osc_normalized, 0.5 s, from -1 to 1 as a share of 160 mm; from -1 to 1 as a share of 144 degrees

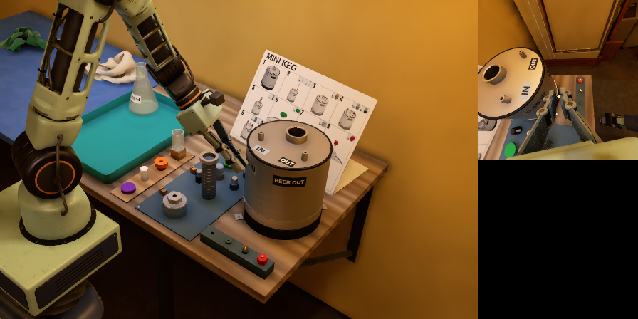R 433 -151 1017, 21 -61 -76, -95 -31 -1, 10. Base. Camera -428 -765 1813, 65 46 -60, 60 -79 5

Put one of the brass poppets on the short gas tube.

[0.433, 0.155, 0.366, -0.003, 0.002, 0.030, 1.00, 0.000, 0.000, 0.000]
